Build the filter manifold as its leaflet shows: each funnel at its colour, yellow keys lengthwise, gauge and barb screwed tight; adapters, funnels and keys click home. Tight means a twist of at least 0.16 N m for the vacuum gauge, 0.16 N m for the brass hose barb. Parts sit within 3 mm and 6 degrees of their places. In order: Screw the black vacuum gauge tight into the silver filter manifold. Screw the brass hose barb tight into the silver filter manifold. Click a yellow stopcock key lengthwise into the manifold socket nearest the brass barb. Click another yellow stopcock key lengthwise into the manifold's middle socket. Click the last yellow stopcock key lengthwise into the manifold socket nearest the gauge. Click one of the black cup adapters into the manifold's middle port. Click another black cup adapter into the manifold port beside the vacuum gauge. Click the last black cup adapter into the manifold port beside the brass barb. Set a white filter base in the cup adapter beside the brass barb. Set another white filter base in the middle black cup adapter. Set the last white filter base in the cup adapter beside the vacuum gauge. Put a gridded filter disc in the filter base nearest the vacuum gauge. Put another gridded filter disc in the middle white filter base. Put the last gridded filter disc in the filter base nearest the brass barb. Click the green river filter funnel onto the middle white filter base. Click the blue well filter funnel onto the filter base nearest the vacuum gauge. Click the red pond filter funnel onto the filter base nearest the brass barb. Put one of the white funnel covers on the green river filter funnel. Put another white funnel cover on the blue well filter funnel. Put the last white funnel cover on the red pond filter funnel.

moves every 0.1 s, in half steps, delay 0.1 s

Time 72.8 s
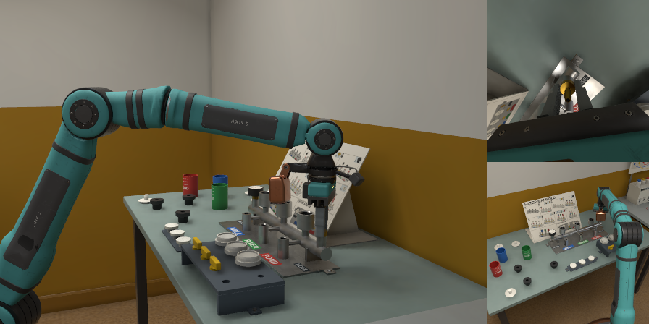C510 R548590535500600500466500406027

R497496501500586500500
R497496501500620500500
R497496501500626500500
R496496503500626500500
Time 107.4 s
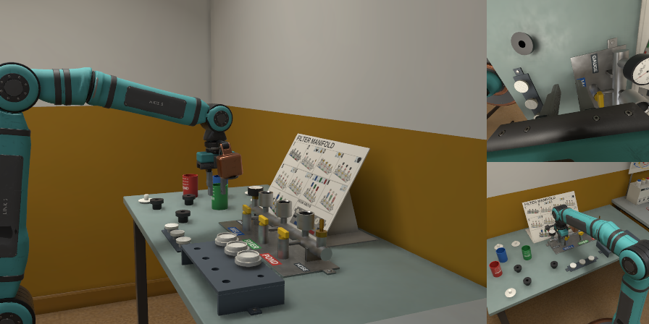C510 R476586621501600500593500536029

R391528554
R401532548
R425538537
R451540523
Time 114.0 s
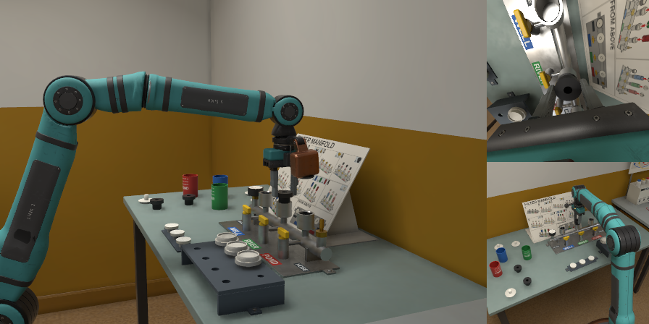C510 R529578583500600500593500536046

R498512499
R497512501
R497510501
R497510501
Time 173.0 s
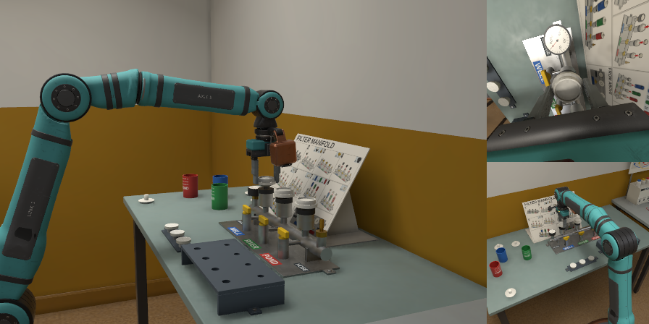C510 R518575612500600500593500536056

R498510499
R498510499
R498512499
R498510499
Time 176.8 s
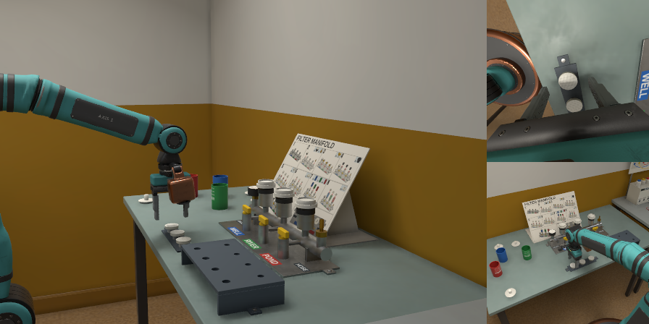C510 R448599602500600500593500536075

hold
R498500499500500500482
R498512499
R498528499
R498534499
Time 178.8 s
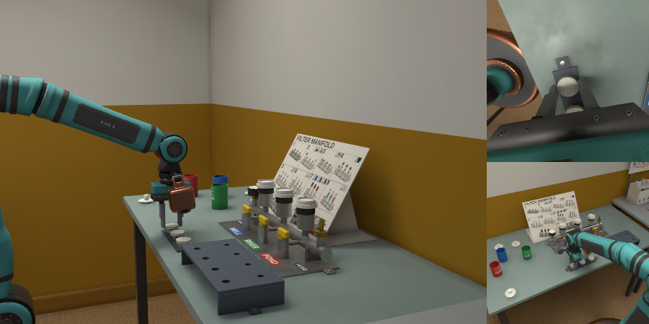C510 R448605602499600500593501536039

hold
R501484498
R507456499
R526434503
R553424507
R583426511
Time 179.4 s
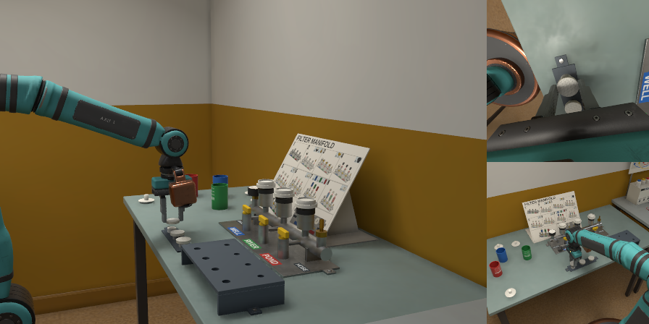C510 R451598602500600500593501536039

R604432514
R612438516
R615440515
R615440515501500498500
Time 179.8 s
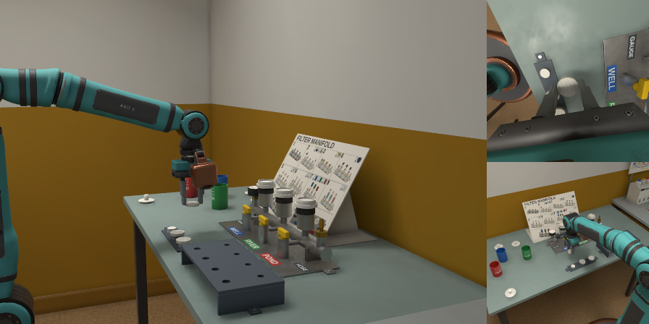C510 R469586605499600499593501536039

R615440515
R615440515
R615440515
R615442515
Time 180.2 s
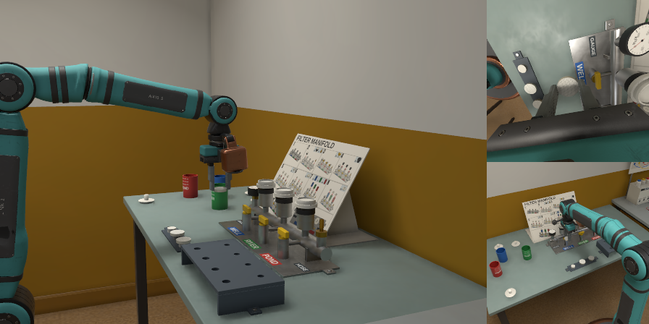C510 R489576608499600500593501536039

R615444515
R609454514
R596470512
R575494509
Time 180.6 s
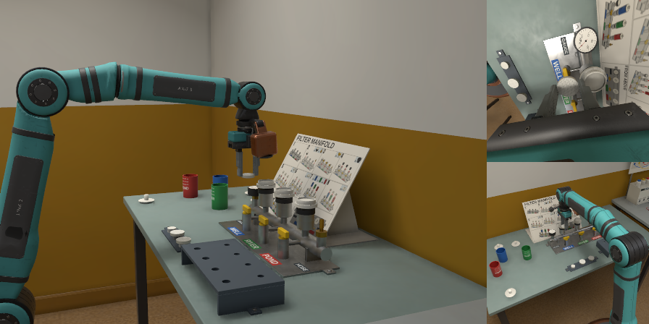C510 R509567610499600500593501536039

R549518506
R525526505
R508518502
hold
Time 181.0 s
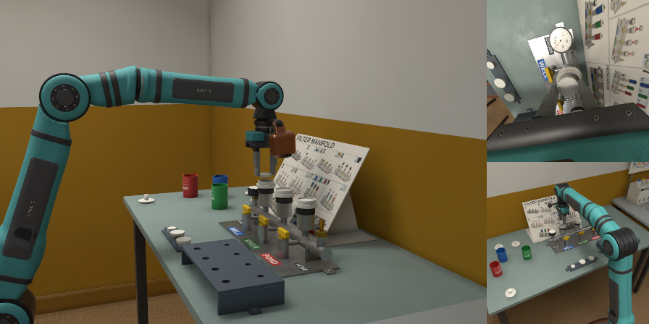C510 R518569612499600500593501536039

hold
R498498499
hold
R498500499
R500502500
R500506500
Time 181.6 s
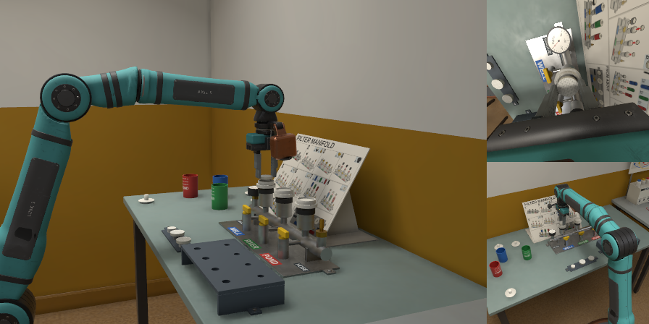C510 R518570612500600500593500536039

R498508499
R498510499
R498510499
R498512499
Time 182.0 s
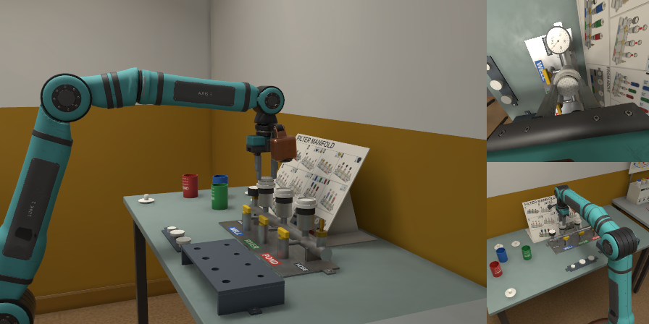C510 R518572612500600500593500536039

R498510499
R498498499
hold
hold
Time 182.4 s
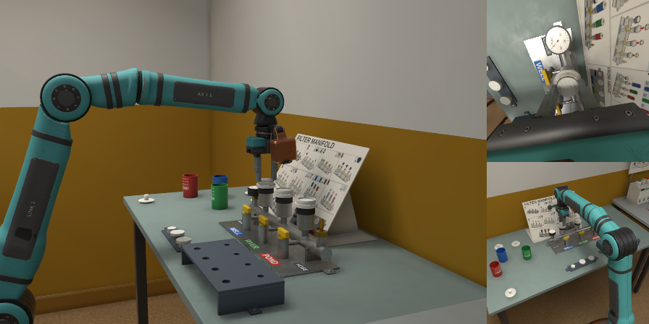C510 R518572612500600500593500536039

hold
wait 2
R498498499500500500519
hold
hold
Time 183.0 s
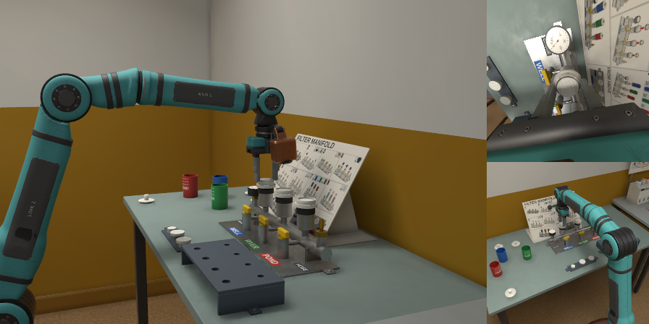C510 R518573612500600500593500536058

hold
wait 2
R495472497
R489450494
R470444488
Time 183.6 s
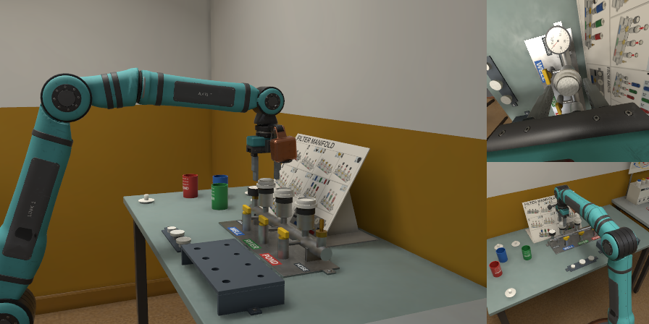C510 R518569612500600500593500536058

R450462479
R423494469
R405520461
R394540456
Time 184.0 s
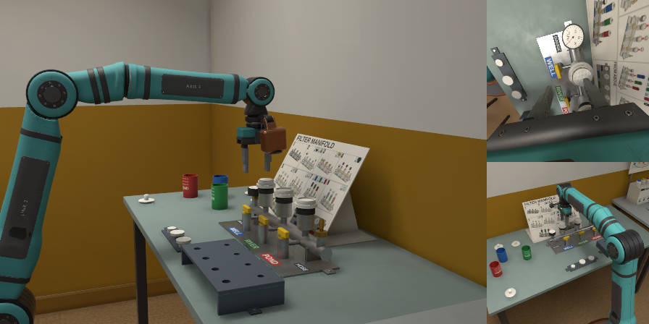C510 R507567607500600500593500536058

R391550454
R391556454
R390558456
R390558456
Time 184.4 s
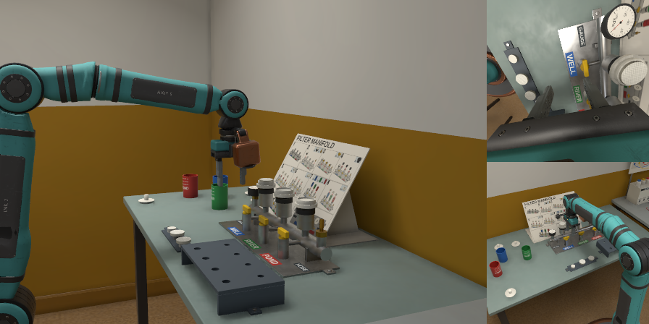C510 R488576599500600500593500536058

R390558456
R392558456
R393558457
R400558459
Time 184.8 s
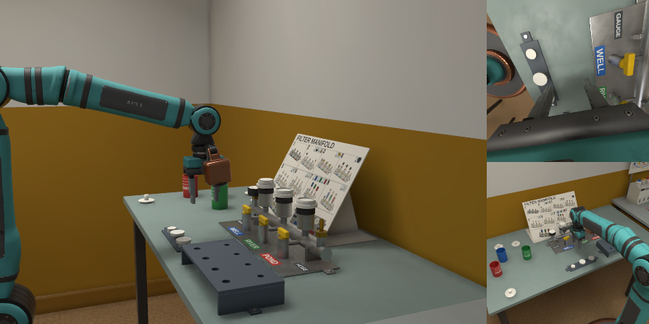C510 R469587592500600500593500536058

R409556462
R430552470
R452544480
R475528491
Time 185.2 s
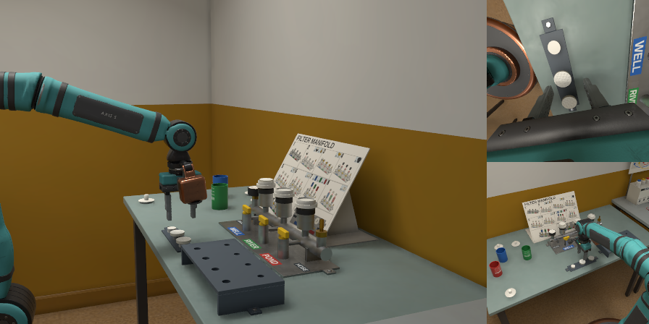C510 R456597586500600500593500536058

R489512496
hold
hold
hold
R500512500
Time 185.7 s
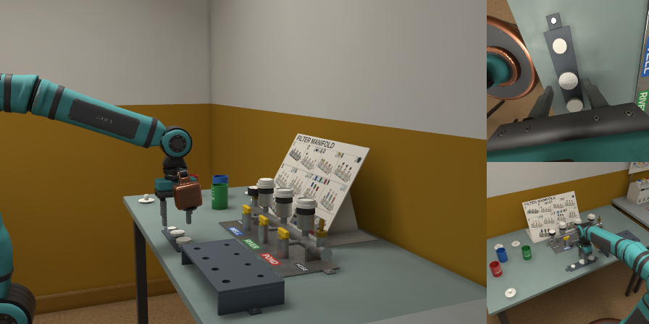C510 R454599586500600500593500536058

R500528500
R500536500
R498530499
R498516499
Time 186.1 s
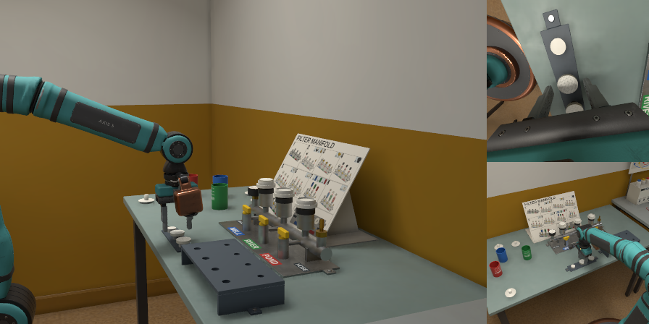C510 R455604586499600500593501536058

hold
hold
hold
R498498499500500500478
hold
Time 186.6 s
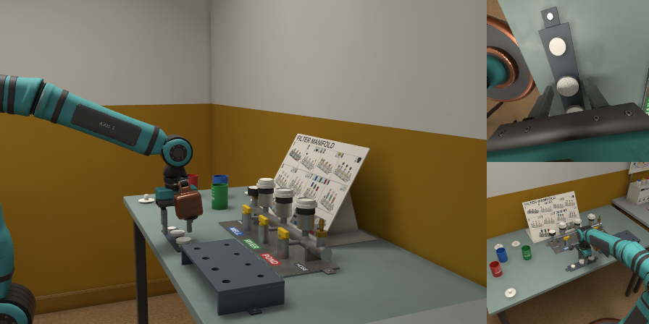C510 R455605586500600500593500536054

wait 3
R498498499500500500495
hold
hold
R504468500
R514440499
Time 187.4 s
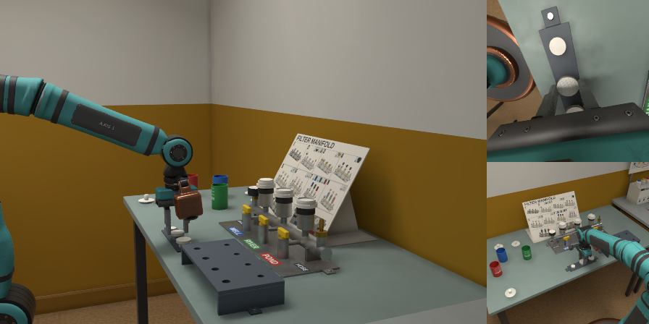C510 R455604586499600500593501536039

R545420497
R574424495
R603432495500500500500
R617438494
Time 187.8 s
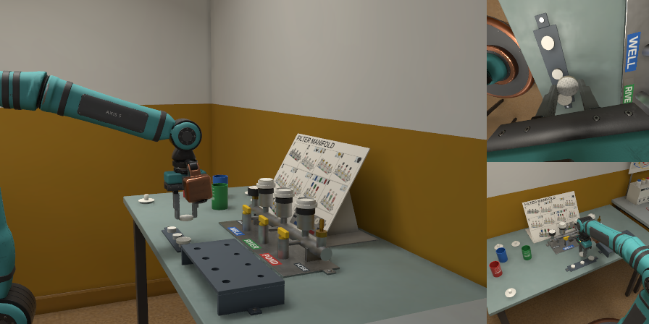C510 R466591585499600500593501536039

R622440494
R625440493
R625440493
R625440493
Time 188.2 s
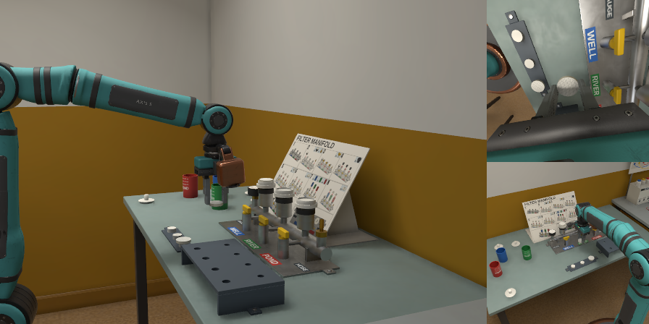C510 R491579584499600500593501536039

R625442493
R624442495
R624444495
R619446495
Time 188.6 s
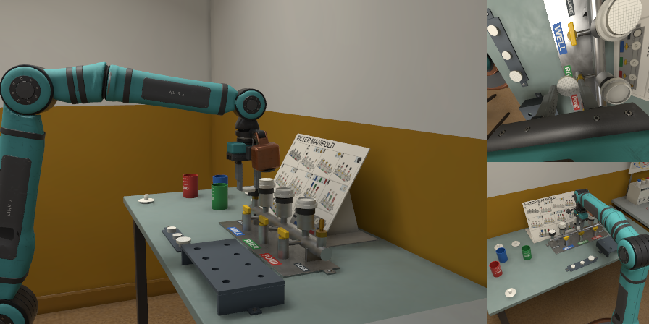C510 R510570583499600500593501536039

R609460493
R593478496
R565506497
R538526498
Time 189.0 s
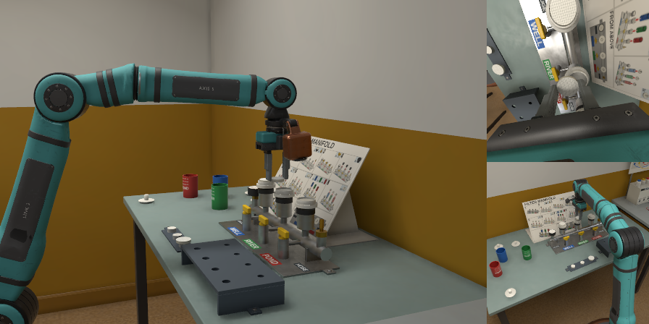C510 R527566582499600500593501536039

R514526499
R503514499
hold
hold
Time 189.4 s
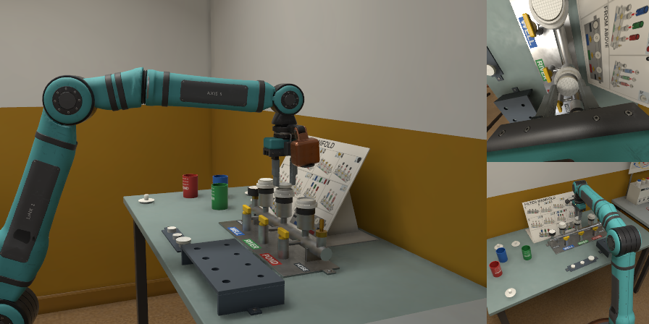C510 R530570582500600500593500536039

hold
R499500502
R498502504
R498506504
R497508501
R497510501
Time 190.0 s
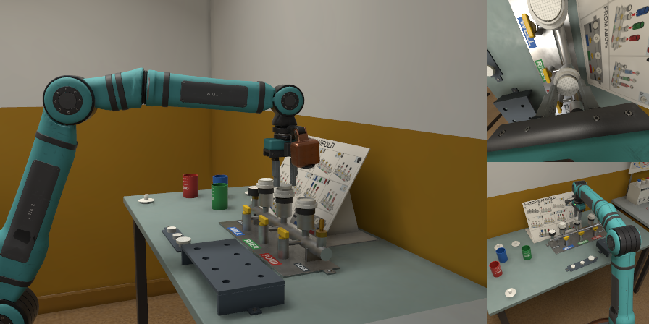C510 R530571583500600500593500536039

R498510499
R497512501
hold
R498498499
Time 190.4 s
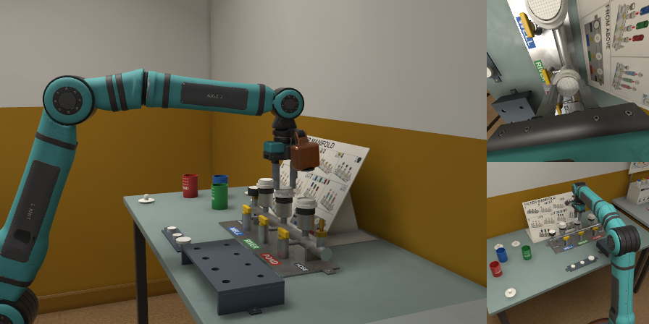C510 R530572583500600500593500536039

hold
hold
R497498501
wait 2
R497498501500500500519
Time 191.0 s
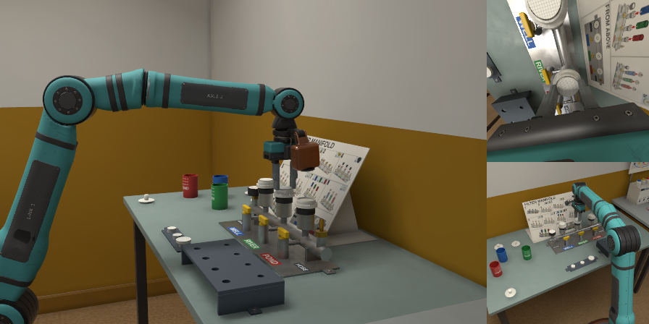C510 R530572583500600500593500536039

hold
hold
hold
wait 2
R496470500
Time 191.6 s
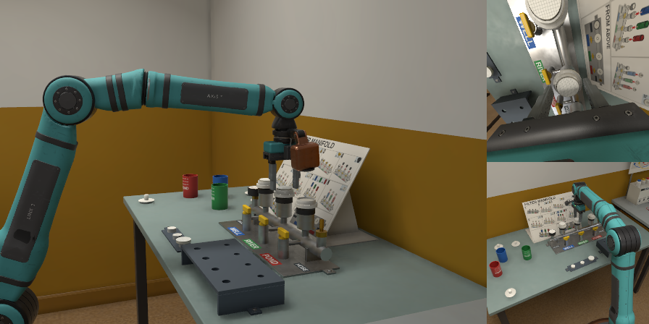C510 R530572583500600500593500536058

R489448499
R471442495501500498500
R448462490
R417494484
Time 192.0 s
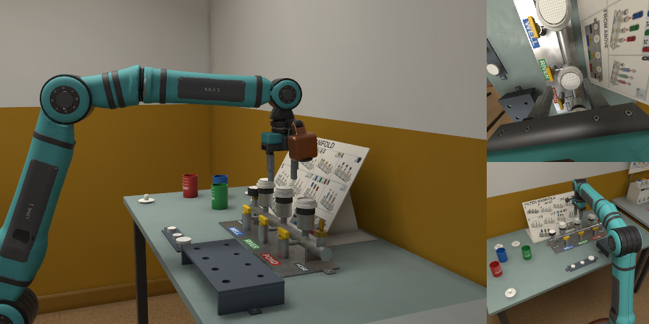C510 R526565582500600500593500536058

R397520480
R384540478
R382550478
R382556478
